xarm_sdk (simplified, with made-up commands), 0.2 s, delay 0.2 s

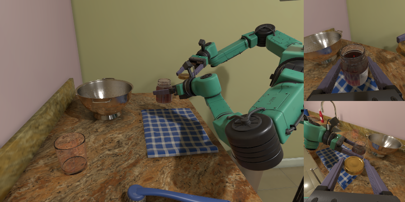R 472 75 166, 6 93 -38, 100 -6 0, 58. L 510 193 113, 93 -12 -35, -13 -99 0, 69. Camera 67 819 401, 57 -71 -40, -78 -63 1
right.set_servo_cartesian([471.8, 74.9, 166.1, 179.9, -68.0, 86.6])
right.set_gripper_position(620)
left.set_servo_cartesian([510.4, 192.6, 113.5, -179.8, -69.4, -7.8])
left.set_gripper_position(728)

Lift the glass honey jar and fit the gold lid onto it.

right.set_servo_cartesian([498.9, 45.3, 193.9, 180.0, -67.9, 85.2])
right.set_gripper_position(515)
left.set_servo_cartesian([508.2, 87.2, 111.4, -180.0, -70.0, -24.6])
left.set_gripper_position(618)
